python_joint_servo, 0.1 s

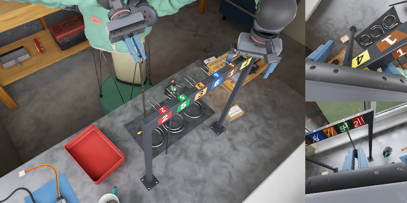R joints 125 3 -87 92 -106 55 -117, 671 403 545, 62 61 -49, 70 -71 0, 9. L joints 7 125 0 90 125 -97 0, 570 724 479, 0 0 -100, 0 -100 0, 110. Torso joints 547. Camera 1124 574 1009, -55 -16 -82, -27 96 0
right.servo_j([2.185, 0.046, -1.524, 1.609, -1.847, 0.953, -2.040])
right.gripper.move(0.009)
left.servo_j([0.124, 2.180, 0.009, 1.566, 2.176, -1.700, 0.002])
left.gripper.move(0.110)
torso.move(0.547)

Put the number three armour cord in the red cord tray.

right.servo_j([2.195, 0.117, -1.546, 1.656, -1.842, 0.966, -2.034])
right.gripper.move(0.000)
left.servo_j([0.125, 2.179, 0.008, 1.566, 2.175, -1.700, 0.001])
